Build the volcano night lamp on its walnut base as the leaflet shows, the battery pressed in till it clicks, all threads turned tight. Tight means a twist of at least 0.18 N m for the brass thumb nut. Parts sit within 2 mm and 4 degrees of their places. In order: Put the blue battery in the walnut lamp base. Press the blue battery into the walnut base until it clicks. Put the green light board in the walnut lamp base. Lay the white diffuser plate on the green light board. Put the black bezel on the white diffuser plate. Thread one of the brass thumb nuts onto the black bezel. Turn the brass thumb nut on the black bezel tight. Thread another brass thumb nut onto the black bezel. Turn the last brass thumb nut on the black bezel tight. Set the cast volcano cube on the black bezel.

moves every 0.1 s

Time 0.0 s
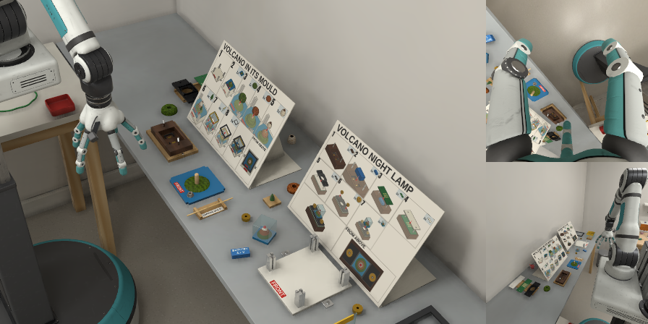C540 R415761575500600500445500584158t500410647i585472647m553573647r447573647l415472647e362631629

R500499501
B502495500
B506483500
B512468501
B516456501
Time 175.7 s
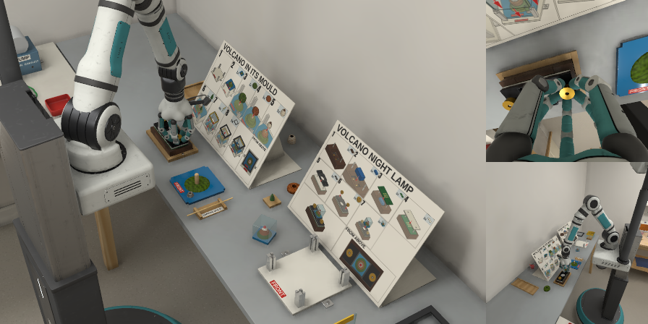C540 R450818665500600500433500426022t500480648i519493647m511515647r489515648l482495647e431666621

R500500498500531500500t500503498i499501499m499498499r502497498l502500499
R500499499501546500500t500507497i494503497m496495497r504493496l507501497
R500500499501553500500t500511495i490505494m493491494r507489493l512503493
R500499498500555500500t500512494i487506492m491489492r509486491l515504491
R499499498500555500500
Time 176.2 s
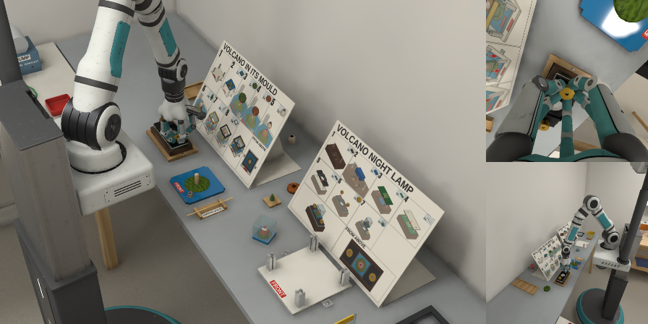C540 R450818665500600500400500503020t500482647i517493646m510514647r490515647l483496647e431666621

R499499498500554500500i488506493l514503492
R499499498500554500500t500511495
R499499498500555500500
R499499498500555501500
R499499498500554501500
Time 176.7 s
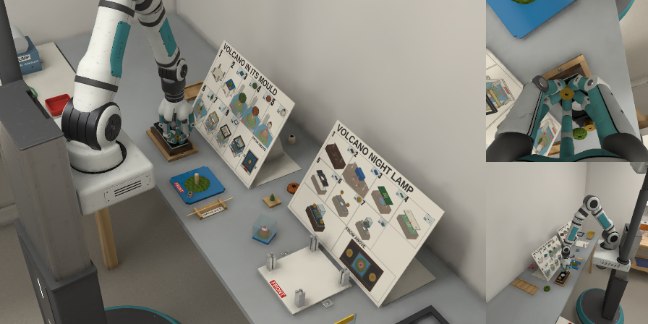C540 R450819665500600500440500580020t500482647i517493646m510514646r489514647l483495647e431666621

R499499498500554500500
R499499498500555500500l515502492
R499498498500555500500
R499498498500554500500
R499499498501554500500
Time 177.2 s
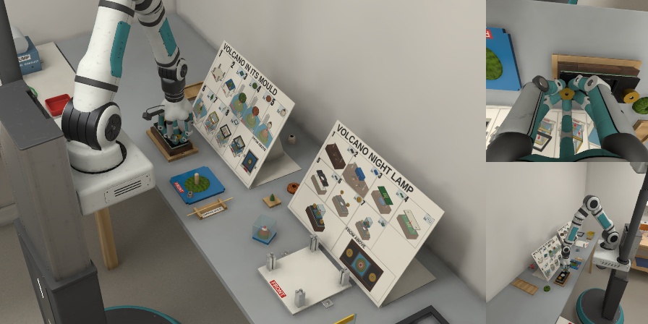C540 R450819665501600500544500590020t500482647i517494646m510514646r489515647l483495646e431666621

R499499499501554500500
R499498499500555501500i489507494
R499498499500555501500
R499499499501554500500
R499499499501554500500
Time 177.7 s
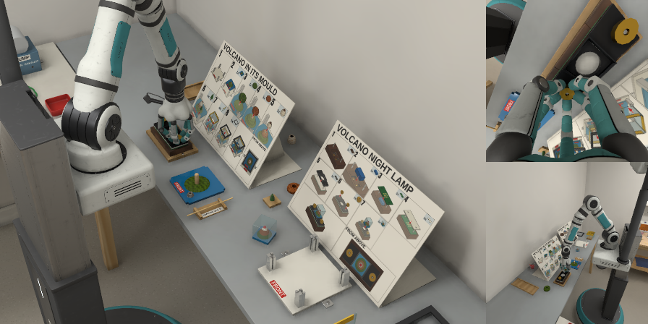C540 R450819665500600500599500512020t500482647i517494646m510514646r489515647l483495646e431666621

R499498499500555500500
R499498499500555500500
R499498499500554500500
R499498499501554500500
R499498499501555500500
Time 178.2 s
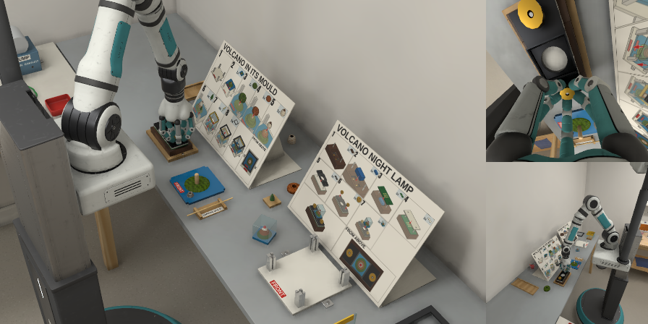C540 R450819665500600500571500430020t500482647i518494646m511515647r490515647l484496646e431666621

R499498499501555500500
R500498499500554500500
R500498499500554500500
R499498499500545500500r508485491l514501493
R499498498500524500500
